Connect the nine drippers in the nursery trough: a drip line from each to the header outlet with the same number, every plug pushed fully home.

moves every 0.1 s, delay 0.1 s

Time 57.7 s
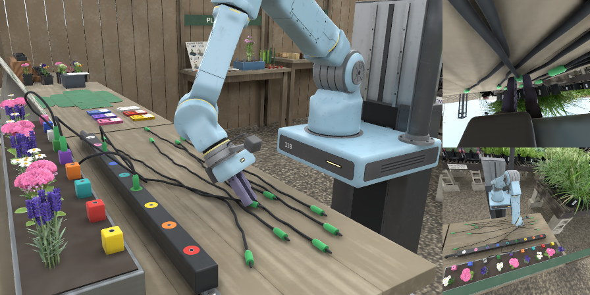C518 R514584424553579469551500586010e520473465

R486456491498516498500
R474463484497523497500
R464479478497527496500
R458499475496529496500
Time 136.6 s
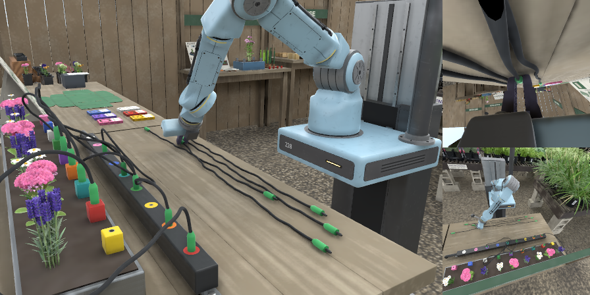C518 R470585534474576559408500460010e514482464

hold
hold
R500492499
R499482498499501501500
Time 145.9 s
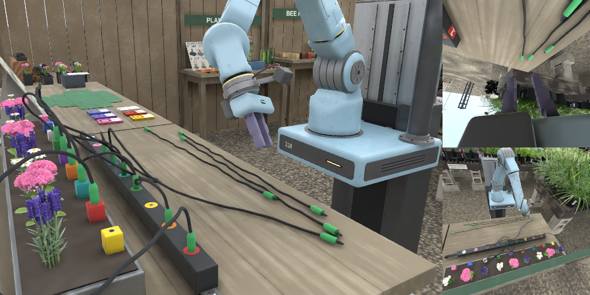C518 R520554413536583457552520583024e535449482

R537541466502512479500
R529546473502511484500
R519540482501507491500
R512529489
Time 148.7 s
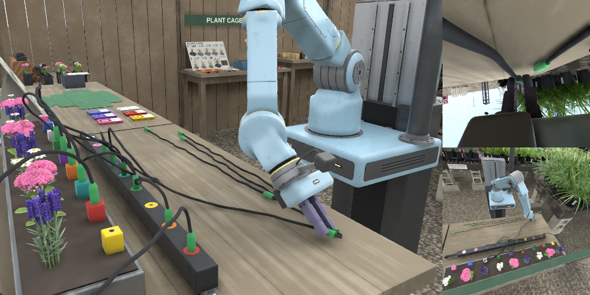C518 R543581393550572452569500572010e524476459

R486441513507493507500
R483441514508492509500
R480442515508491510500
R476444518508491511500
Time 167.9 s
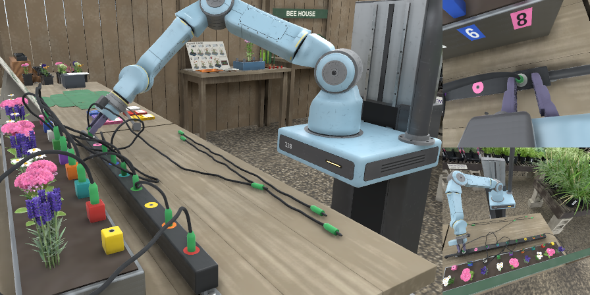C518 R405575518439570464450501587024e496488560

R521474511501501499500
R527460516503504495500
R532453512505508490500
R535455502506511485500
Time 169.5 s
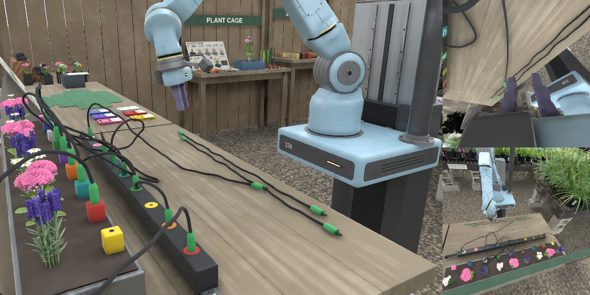C518 R478551482524597493526501597024e523447511

R551511455492516478500
R547521457491515479500
R544531460490515481500e474522498
R537541466490513484500
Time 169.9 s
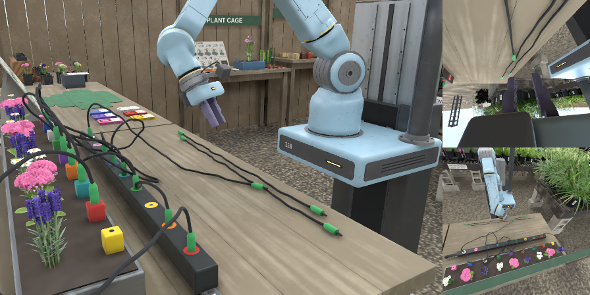C518 R499557463549583473548500588024e519451507

R529546472492510487500
R520541480495506492500
R513529488
R507514495
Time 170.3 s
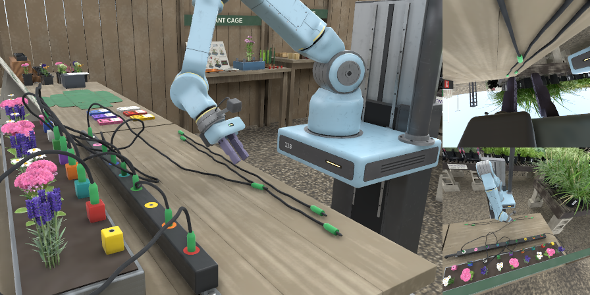C518 R510575453556572459559500581024e505464506

R502505498
hold
hold
hold
R501500499500500500493
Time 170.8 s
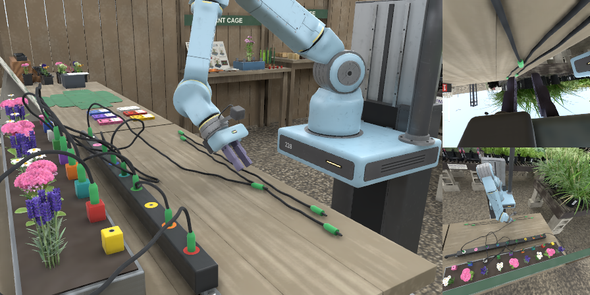C518 R511577452556572459559500581024e503467505

R506503496
R512507492500501500500
R516512489500502500500
R516516490500503500500
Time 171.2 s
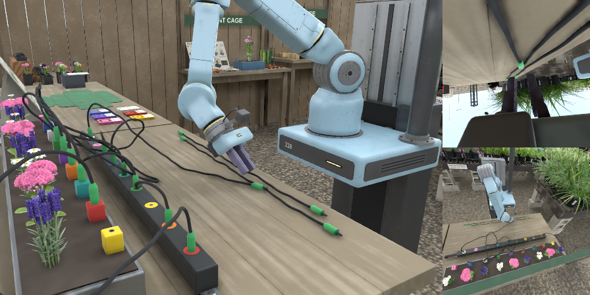C518 R515579450556572458560500580017e503468503

R511515493
R504510496
R497505495
R494502492
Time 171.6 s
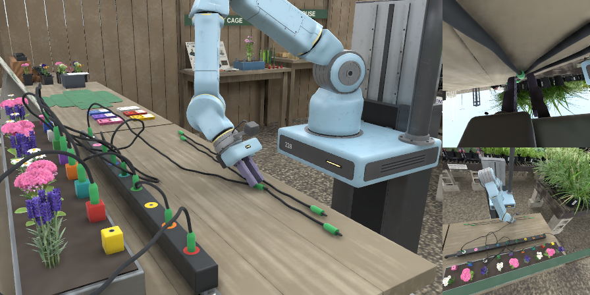C518 R518585447555572457561500579017e500472501

R495502494
R498503498
R499504500
R500503500
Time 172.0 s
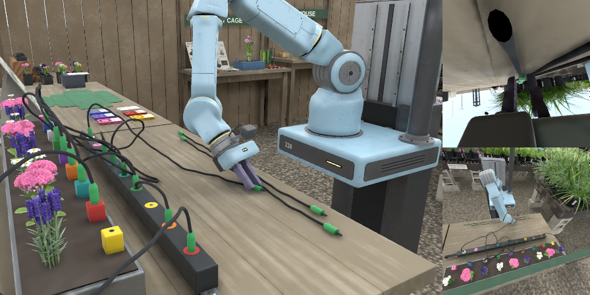C518 R517586445555572457561500579017e500474499

hold
hold
R500501500500500500483
hold
hold
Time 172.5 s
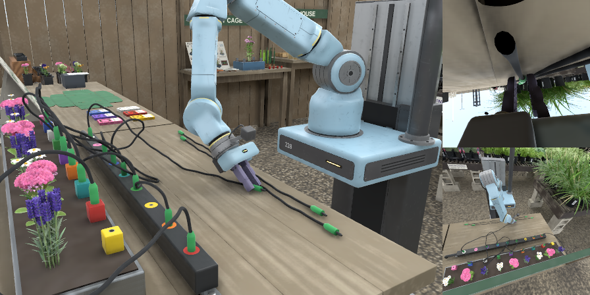C518 R517586445555572457561500579016e499475499

hold
hold
hold
hold
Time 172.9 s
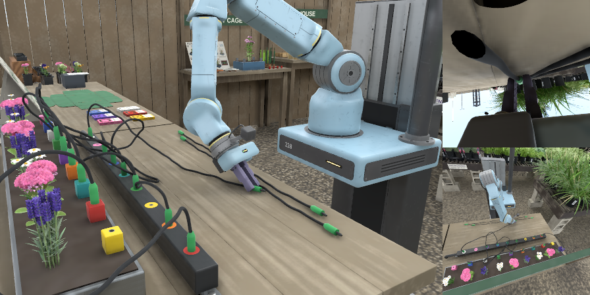C518 R517586445555572457561500579010e499475499

hold
R499492500
R497481500500499501500
R492463503503496505500
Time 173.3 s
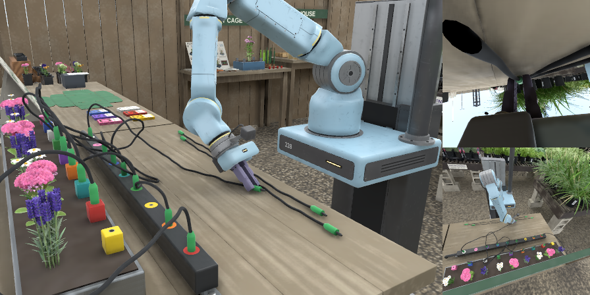C518 R517585445555572457561500579010e500474499

R487447505507493509500
R484440506509490513500
R480440507510488516500
R474442509510487518500
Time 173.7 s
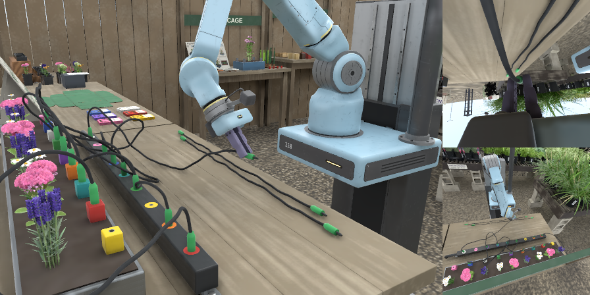C518 R511564447549582469553501585010e518455498

R468444511510486520500
R459453513510486521500
R448463514509485523500
R439476516507484524500
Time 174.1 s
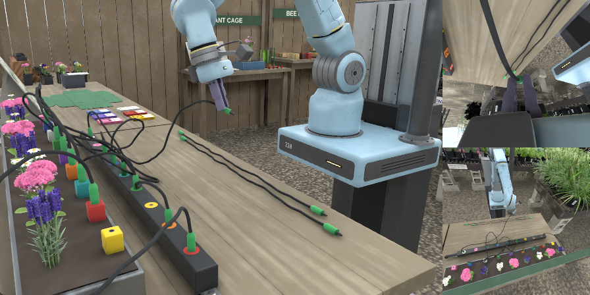C518 R497540451527596489534501594010e535443498

R434487517506484525500
R431495517505485526500
R430498517503485526500
R430499517501484526500
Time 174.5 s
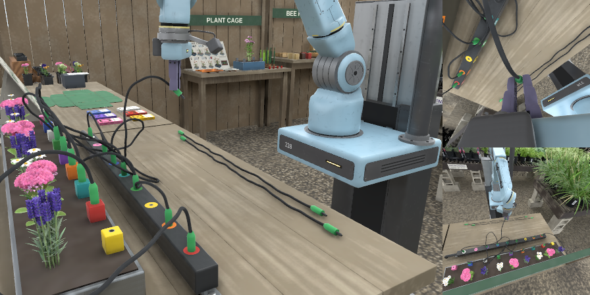C518 R470533458492600500511500599010e535443498

R430499516500484525500
R431499515499485524500e477512510
R431499515497486523500e473514514
R431502514496487522500e468519516
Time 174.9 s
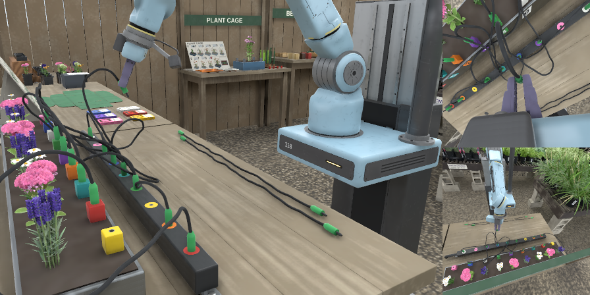C518 R440533465458591495488500599010e526447500

R433507512496488521500
R438518507496490517500
R443527504496492513500
R459530500497495507500
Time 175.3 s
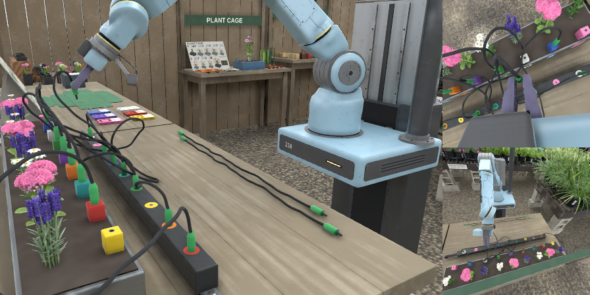C518 R412536470436574480470499595010e511458507

R476525498
R490515497
R497507498
hold
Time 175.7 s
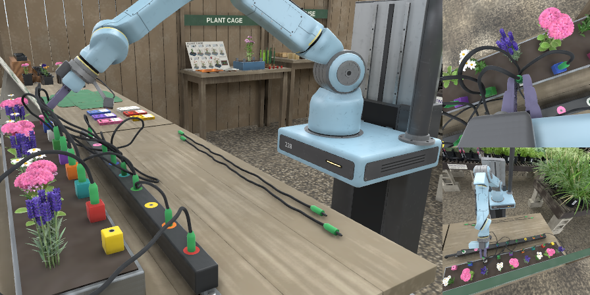C518 R400547469433570476466500594010e500470508

hold
hold
hold
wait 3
R501506501498500501500
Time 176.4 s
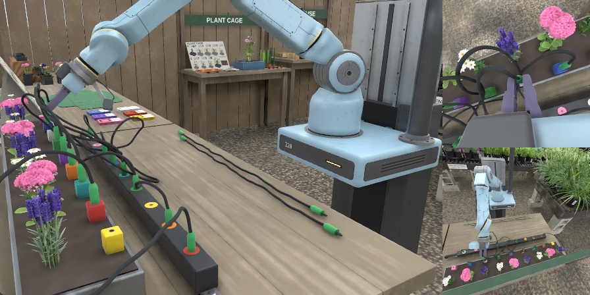C518 R400547469433570476466500594010e500470508

R502512501497500501500
R501513501
R501511501499500500500
R501509500
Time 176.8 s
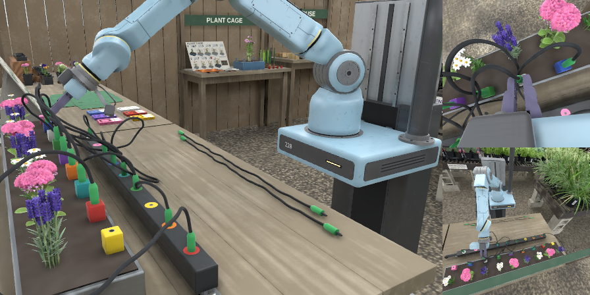C518 R400550469432569474466502594010e499471508

R500508500
R500507500
R500506501
R500507500
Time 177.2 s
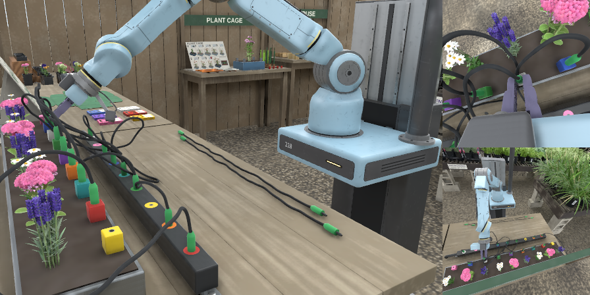C518 R400553469432568473466503594010e499472507

hold
hold
R500502500
R500497500
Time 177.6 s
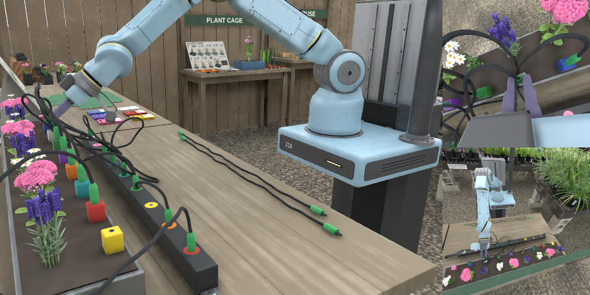C518 R400553469431567473466502594010e499472507

R500490501
R500483501
R500485500
R500490499
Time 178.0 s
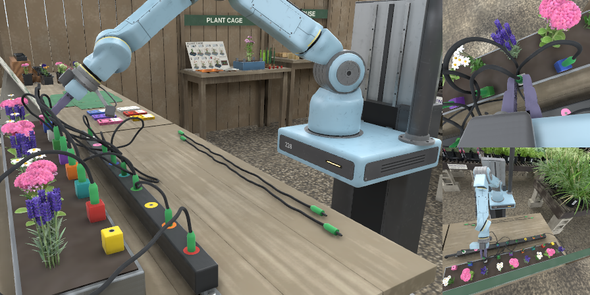C518 R400549470432568473466503594010e500470509

hold
hold
hold
R499506501
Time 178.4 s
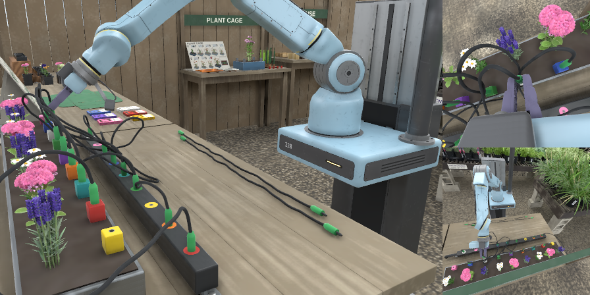C518 R400547469432568473466503594010e501469509

R499511501
R499513500
R500510499
R500509499
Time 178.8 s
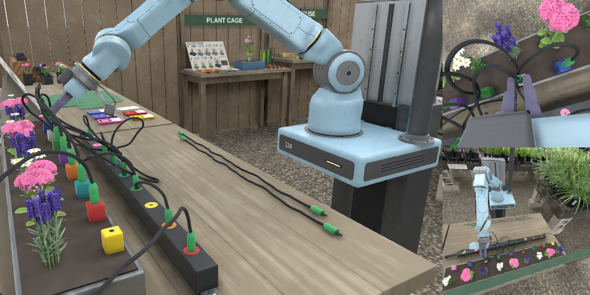C518 R400550470432568473466503594010e499471509

R500508500
R500507500
R500506500
hold
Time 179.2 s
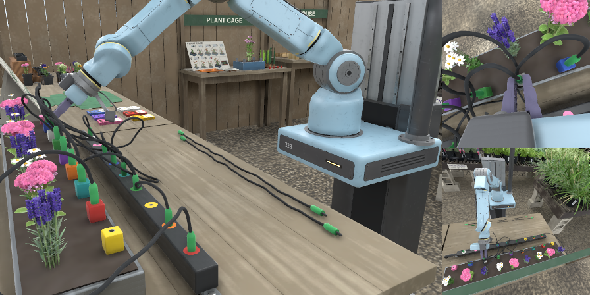C518 R400553469432568473466503594010e499473507

hold
R500502500
R500497500
R500489500
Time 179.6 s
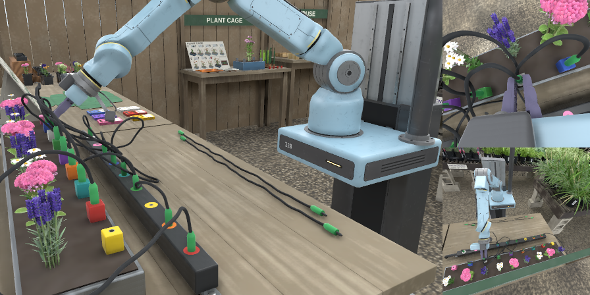C518 R400553469432568473466502594010e499472507

R500483500
R500485500
R500490500
hold
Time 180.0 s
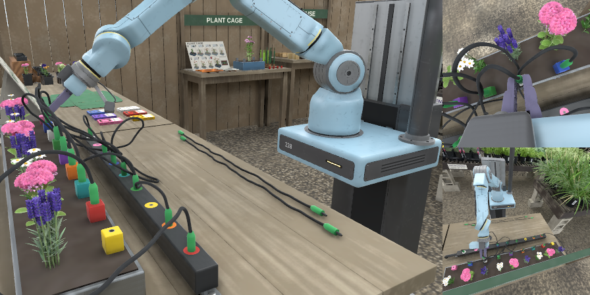C518 R400547469432568473466503594010e500470509

hold
hold
R499506500
R498512500500501501500
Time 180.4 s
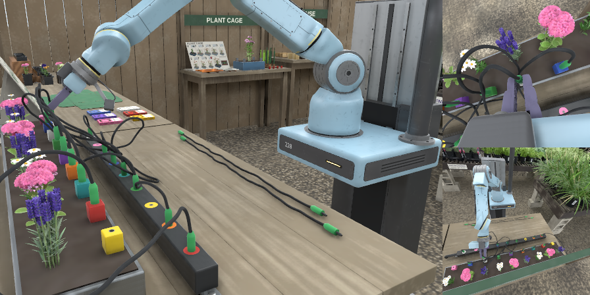C518 R400547469432568473466503594010e500470509

R497514499
R499512498
R500510500
R500508500
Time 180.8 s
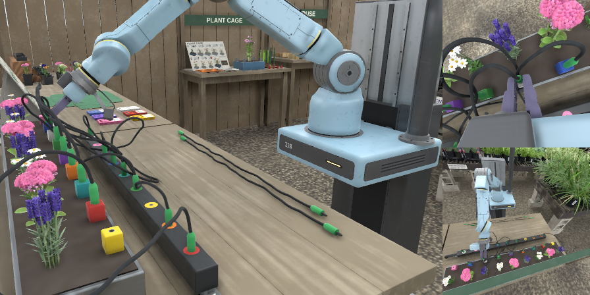C518 R399552469431568474466502594010e499472507

R500507500
R500506500
hold
R500505500
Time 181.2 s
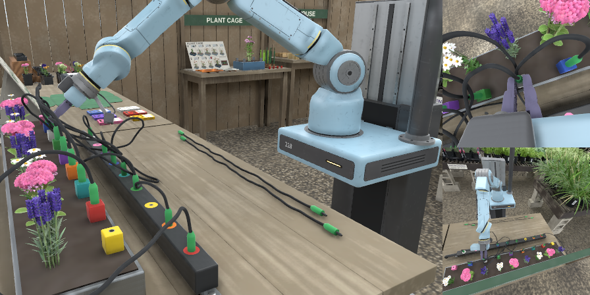C518 R399554469431567474466502594010e498473506

hold
hold
R500508500501500498500
R501513500
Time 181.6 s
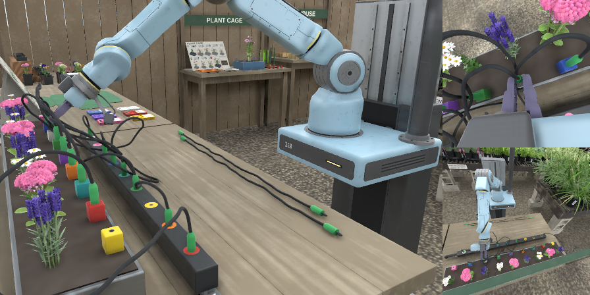C518 R399555469431567474466502594010e498474506

R501518500501500497500
R501522500501500495500
R502521500502500495500
R502522501502500494500
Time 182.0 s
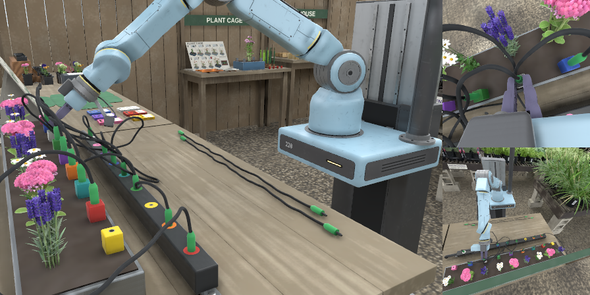C518 R399556469431568474466502594010e497475505

R502523501501500494500
R501522501
R501516500500501496500
R500509500500501497500
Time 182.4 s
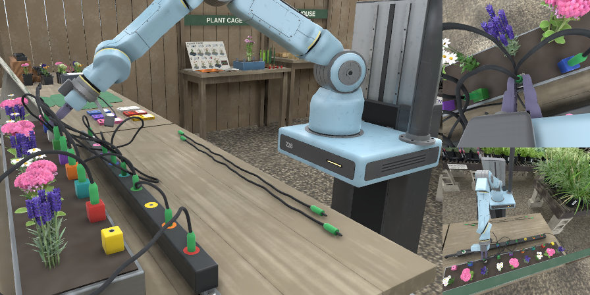C518 R399556469431568474466501594010e497475506

R500504500500500498500
R500499500499500499500
R500498500499500500500
hold
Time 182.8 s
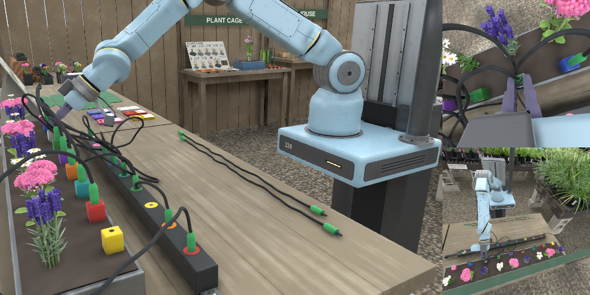C518 R399556469432568474466502594010e498474506

hold
R500498500500500500513
R500499500
R501499499
R504499500
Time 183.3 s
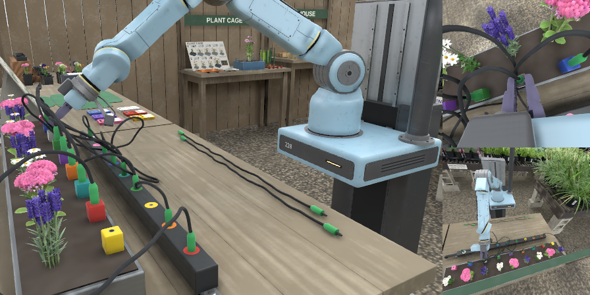C518 R399556469432568474466502594018e498474506

R512490503
R522478507501499500500
R530465510504494499500
R535458513509487498500
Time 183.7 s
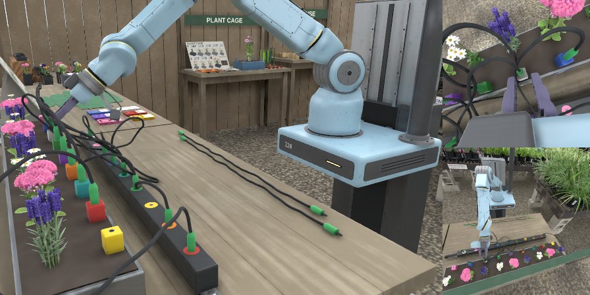C518 R404551471432568474465502594023e502468507

R537466521514482498500
R538481526519480497500
R536497529522481495500
R535505531524482495500
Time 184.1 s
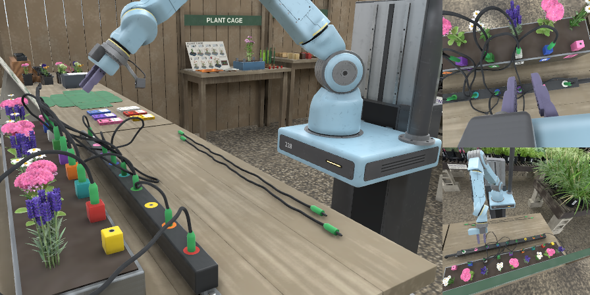C518 R420537479440576473445486582023e513454523

R534511533525483494500
R532513533526484493500e512491505
R530513532527486492500e510493498
R531513533528487491500
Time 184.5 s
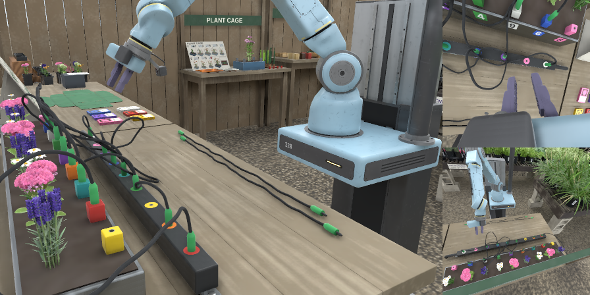C518 R435541493452587489424466556023e520449528

R531512532528487490500
R530511533528487489500
R530512533528487488500
R530514532528487487500
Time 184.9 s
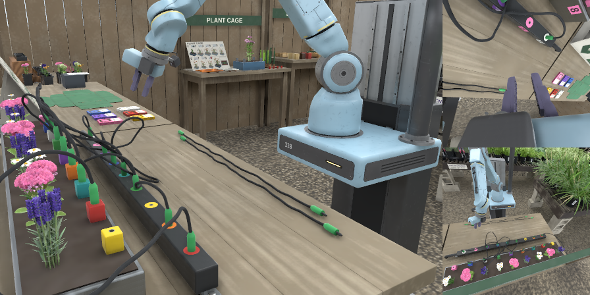C518 R448545507465592518411461523023e524446523

R530517531526486487500
R529521531525484487500
R528526530524482487500
R526532528522481488500
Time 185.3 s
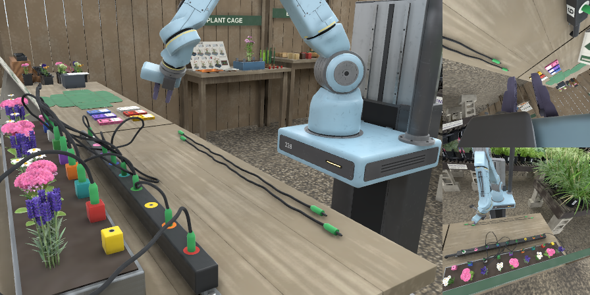C518 R461552521474584547404476490023e523446517

R524540526518482490500e476520488
R523546524515483492500e470527489
R517541518508489496500
R511529510
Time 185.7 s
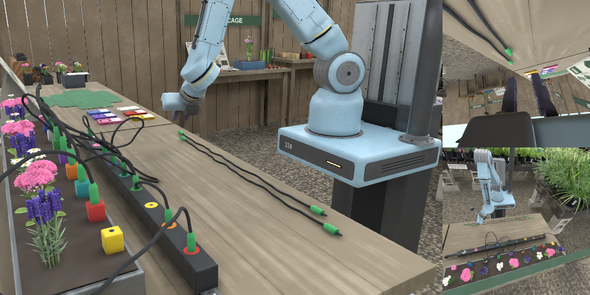C518 R472569533471573562409498460023e514455512

R506515505
R502505502500500500500
R500500500
hold
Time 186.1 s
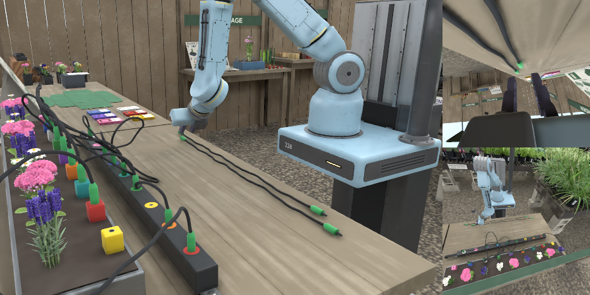C518 R475577536469572562410500456023e508460511

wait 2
R496504507500499500495
R493510515500497500500
R491516519500496500500
R492519518500497500500
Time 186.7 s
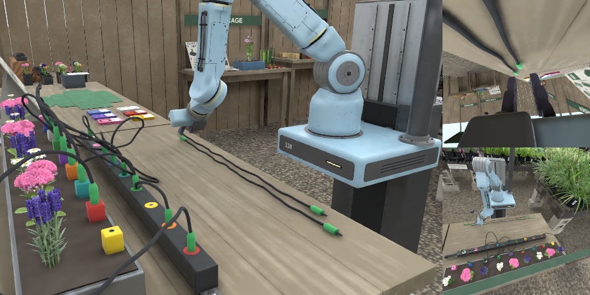C518 R474579539468572562411500454018e506462513

R495516511500498500500
R498512505
R499506501
hold
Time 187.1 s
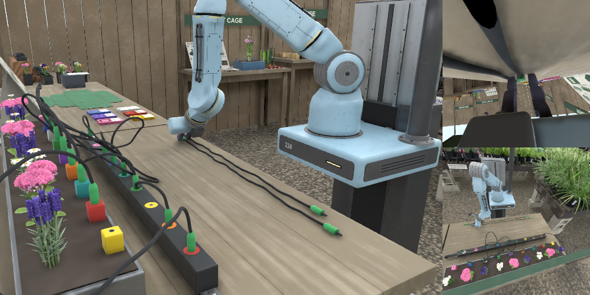C518 R471586544466572561413500451018e501468515

R499502500500500500482
hold
hold
hold
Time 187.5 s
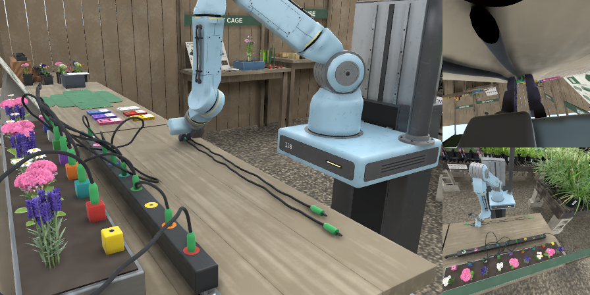C518 R471586544466572561413500452011e501468515

hold
hold
hold
hold
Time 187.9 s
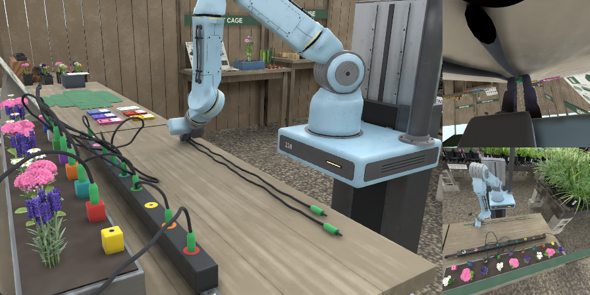C518 R471586544466572561413500452010e501468515

R499494500
R498483499499501500500
R496467497495506502500
R493455494490513505500
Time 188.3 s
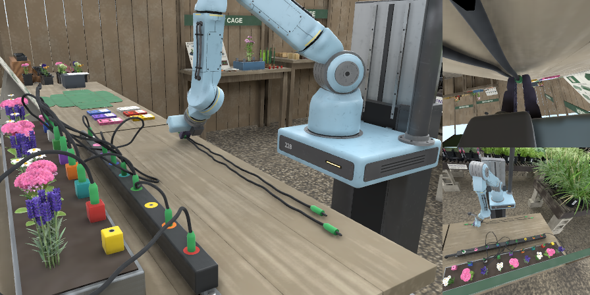C518 R471583544466572561412499452010e503465515

R492454492485517508500
R491459491481517510500
R487465489478517511500
R484469486477516511500
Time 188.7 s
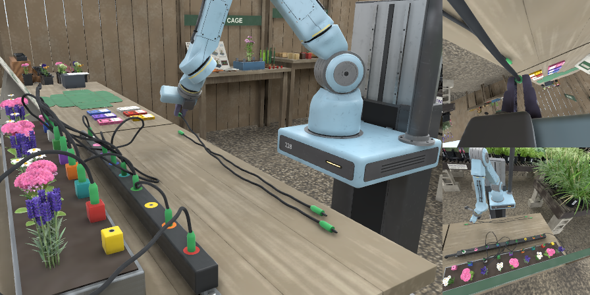C518 R467564541470581551405481475010e519449521

R480476483476514510500e519488523
R477480481475512510500e512493524
R474485480474512510500e505498523
R472489477473512509500
